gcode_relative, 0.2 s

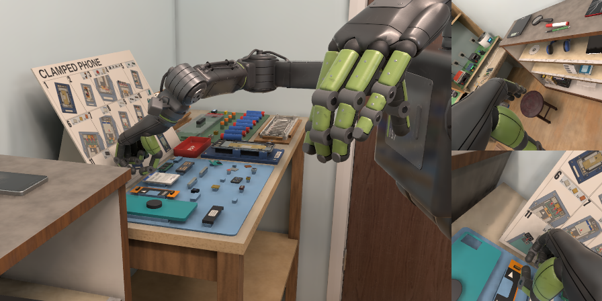R 582 -168 42, 0 1 -100, 94 -34 -1, 0, tips 18 36 107, 18 58 108, 7 44 72, -10 40 65, -22 40 58. L 297 370 276, 0 0 -100, -83 -55 0, 96, tips 15 12 123, 21 -106 124, 4 -106 125, -13 -107 122, -28 -104 102. Base. Camera 439 792 388, -4 -96 -29, -100 4 1

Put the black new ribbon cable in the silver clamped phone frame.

T1 G91 G1 X2.3 Y0.0 Z-9.2
T1 M100 (middle) 0.0 0.0 1.1
T1 M100 (little) -0.1 -1.1 0.6
